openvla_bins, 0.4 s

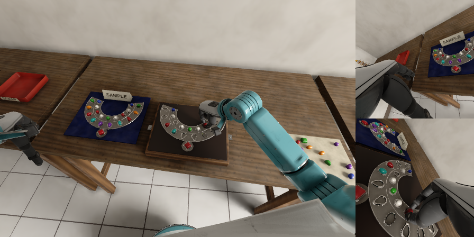R 107 17 660, 0 59 81, -53 -69 49, 3, tips 15 33 124, 16 59 126, 7 44 72. L -372 63 446, -1 59 81, 53 69 -50, 96, tips 15 12 123, 21 -106 124, 4 -106 125. Base. Head -12 53. Camera 594, 0 -60 -80

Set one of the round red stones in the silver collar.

128 131 132 128 128 128 0 128 128 128 128 128 128 128 128 128 128 128 128 128 128 128 255 128 128 128 128 128 128 128 128 128 128 128 128 128 128
